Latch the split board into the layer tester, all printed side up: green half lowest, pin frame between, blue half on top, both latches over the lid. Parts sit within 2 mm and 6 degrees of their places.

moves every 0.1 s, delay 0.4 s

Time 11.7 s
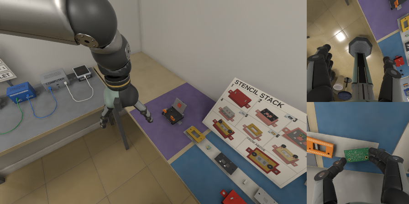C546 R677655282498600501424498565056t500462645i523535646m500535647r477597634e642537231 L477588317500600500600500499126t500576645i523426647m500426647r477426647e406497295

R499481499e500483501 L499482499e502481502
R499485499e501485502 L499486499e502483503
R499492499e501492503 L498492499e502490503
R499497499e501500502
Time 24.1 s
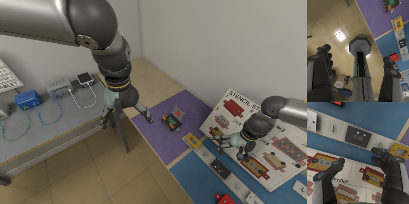C546 R594657314493600495414497552067t500457645i523541647m500541647r477602629e638555264 L478588317500600500600500499126t500576645i523426647m500426647r477426647e407499295

R546499459501498499500e498502446
R547499459t500499500i500501500m500501500e494505448
R547499461501500499500
R549500461
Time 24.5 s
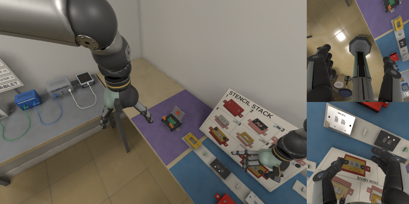C546 R617656293494600496412497548068t500456645i523542647m500542647r477602629e643554231 L477588317500600500600500499126t500576645i523426647m500426647r477426647e407499296

R551502462501502499500
R553503467501505498500t500499500i500501500m500501500e492497477
R554505472501510498500e497502489
R557508478501516499500e501503501
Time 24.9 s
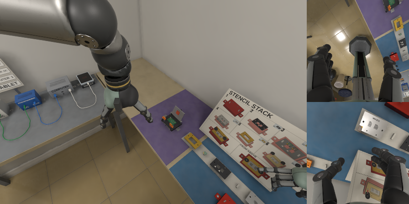C546 R638656276495600497412497546069t500456645i523543647m500542647r477602629e640555209 L477588317500600500600500499126t500576645i523426647m500426647r477426647e407499296

R558511488501522499500e504503515
R558514496501526498500e509507527
R552515502501527497500
R541514503500524498500
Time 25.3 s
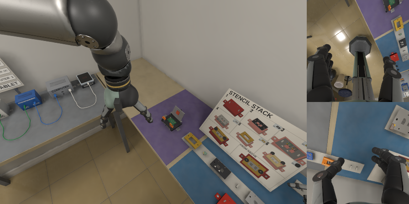C546 R662658262496600499417497556070t500456645i523543647m500543647r477602629e638554203 L477588318500600500600500499126t500576645i523426647m500426647r477426647e407499296

R526514502500516498500
R513514501500508498500
R504507500
hold
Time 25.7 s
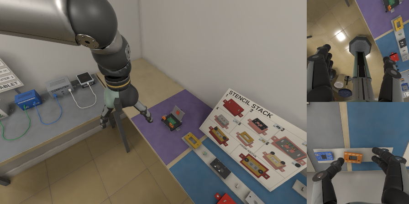C546 R684664261497600502441497581070t500455645i523543647m500543647r477602629e641556213 L477588318500600500600500499126t500576645i523426647m500426647r477426647e406499296

hold
hold
hold
hold
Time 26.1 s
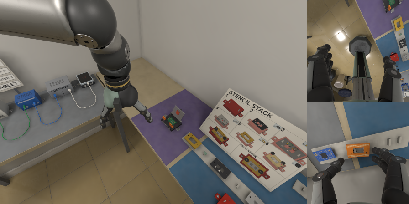C546 R692670261499600502454498589070t500455645i523543647m500543647r477602629e642557221 L477588317500600500600500499126t500576645i523426647m500426647r477426647e406499295

R498499500
R497499501
hold
hold
hold
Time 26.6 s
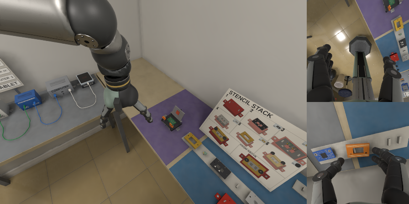C546 R692670261499600502454498589070t500455645i523543647m500543647r477602629e642557221 L477588317500600500600500499126t500576645i523426647m500426647r477426647e406499296

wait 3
R499505498e500497507
R499511498e501497512
R499512498e501499512
R499509499e501500510
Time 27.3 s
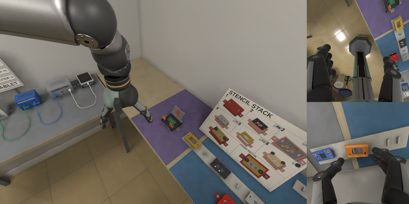C546 R692670262499600502454498589070t500455645i523543647m500543647r477602629e642557222 L477588317500600500600500499126t500576645i523426647m500426647r477426647e406499296

R499504499e501499507
R498500499501501500500
hold
R499498499t500502500i500498500m500498500
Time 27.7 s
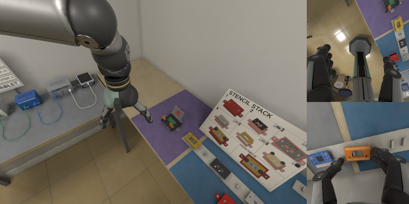C546 R692675261499600502454498589070t500455645i523543647m500543647r477602629e643557225 L477588317500600500600500499126t500576645i523426647m500426647r477426647e406499296

Rt500505500i500495500m500495500
hold
Rt500505500i500495500m500495500
Rt500505500i500495500m500495500
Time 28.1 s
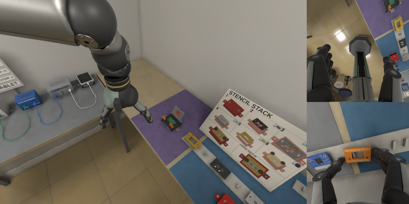C546 R692676261499600502455498589070t500455645i523543647m500543647r477602629e643556226 L477588317500600500600500499126t500576645i523426647m500426647r477426647e406499296

Rt500500499i500499500m500499500
Rt500502500i500499500m500499500r500498502
Rr500496504
Rt500503500
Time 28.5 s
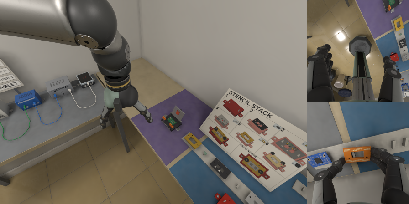C546 R692676262499600502455498589062t500459645i523539647m500539647r477602629e643556226 L477588317500600500600500499126t500576645i523426647m500426647r477426647e406499296

hold
hold
R497487499500499500500
R493476498500497500500e500492485
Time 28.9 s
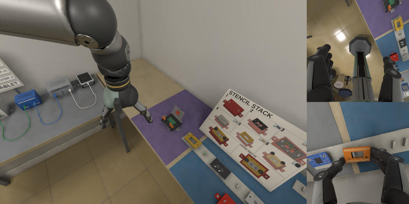C546 R692676262499600502455498589062t500459645i523538647m500538647r477600632e643556226 L477588317500600500600500499126t500576645i523426647m500426647r477426647e406499296

R481477496500490500500
R469482495500482500500
R465485497500480500500
R464487497500480500500
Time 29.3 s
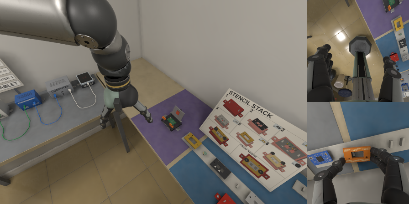C546 R691672262499600502454497589062t500459645i523539647m500539647r477598633e643556224 L477588317500600500600500499126t500576645i523426647m500426647r477426647e406499295

R463488499500481501500
R463489501500483501500
R463490504500485500500e496496488
R464491506500487500500e497499491
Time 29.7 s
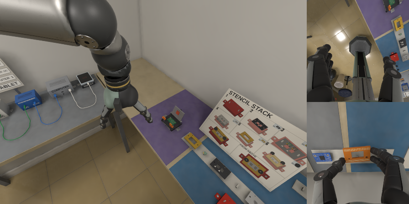C546 R679665261499600502433498574062t500459645i523539647m500539647r477598633e641551212 L477588317500600500600500499126t500576645i523426647m500426647r477426647e406499296

R464492511501489501500e499499498
R466494514500493501500e501502502
R467495517500495500500e503502509
R467496519500496500500e504504512
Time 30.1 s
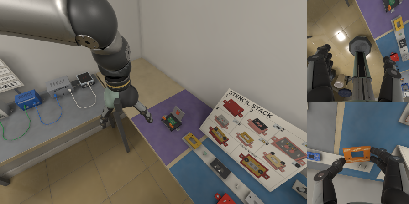C546 R661660262499600501415498552062t500459645i523539647m500539647r477598633e638548204 L477588318500600500600500499126t500576645i523426647m500426647r477426647e407499296

R468496521
R468497521500499501500
R469497521
R470498521
